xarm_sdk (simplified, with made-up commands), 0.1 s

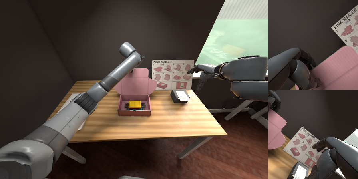R 584 -283 1139, 31 3 -95, 94 11 31, 96, tips 17 -13 122, 29 105 124, 6 107 124, -18 107 121. L 769 97 1085, 13 1 -99, -99 -9 -13, 35, tips 17 -21 124, 26 -73 125, 6 -72 125, -15 -73 121. Base. Head 6 41. Camera 134 9 1427, 75 8 -66, 11 -99 0
right.set_servo_cartesian([584.3, -283.2, 1139.1, 162.0, 0.3, 96.5])
right.set_gripper_position(850)
right.move_thumb(17.2, -13.0, 121.7)
right.move_index(28.9, 104.8, 123.9)
right.move_middle(5.6, 107.0, 124.4)
right.move_ring(-18.0, 106.7, 121.4)
left.set_servo_cartesian([768.7, 97.5, 1085.2, -172.6, 0.2, -84.7])
left.set_gripper_position(306)
left.move_thumb(16.9, -21.4, 123.7)
left.move_index(25.9, -72.7, 124.6)
left.move_middle(5.6, -72.3, 124.5)
left.move_ring(-14.9, -73.1, 121.2)
base.move(0.0, 0.0, 0.0)
head.move(6.2, 41.0)

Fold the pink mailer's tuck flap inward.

right.set_servo_cartesian([584.2, -283.3, 1139.2, 161.9, 0.3, 96.5])
right.move_thumb(17.2, -13.1, 121.7)
right.move_index(29.0, 106.5, 123.3)
right.move_middle(5.6, 107.2, 124.4)
right.move_ring(-17.8, 106.9, 121.4)
left.set_servo_cartesian([764.8, 97.5, 1072.5, -173.0, 0.2, -85.2])
left.move_thumb(16.8, -21.2, 123.7)
left.move_index(25.8, -72.2, 124.7)
left.move_middle(5.6, -72.1, 124.5)
left.move_ring(-15.2, -73.1, 121.2)
base.move(0.1, 0.0, 0.0)
head.move(6.2, 41.1)
